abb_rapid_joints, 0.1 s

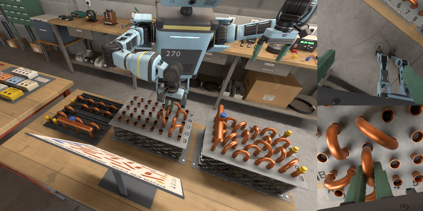R joints 105 27 -90 94 -92 89 -91, 496 -103 199, 0 0 -100, -37 -93 -1, 14. L joints 142 60 -95 104 114 -110 48, 409 332 440, 0 0 -100, 0 -100 0, 110. Torso joints 474. Base. Camera 1027 -200 705, -74 6 -67, 4 100 5
T_ROB_R: MoveAbsJ [104.9,26.8,-89.7,93.9,-92.4,89.0,-91.1], vmax, fine, tool0;
T_ROB_R: g_MoveTo 14.5;
T_ROB_L: MoveAbsJ [142.2,59.8,-95.0,104.3,113.9,-109.8,48.0], vmax, fine, tool0;
T_ROB_L: g_MoveTo 110.0;
Set_torso [473.6];
Set_base [0.0,0.0,0.0];

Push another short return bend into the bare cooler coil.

T_ROB_R: MoveAbsJ [104.7,27.0,-89.8,94.1,-92.6,88.9,-91.0], vmax, fine, tool0;
T_ROB_R: g_MoveTo 0.5;
Set_base [-0.1,-0.1,0.0];
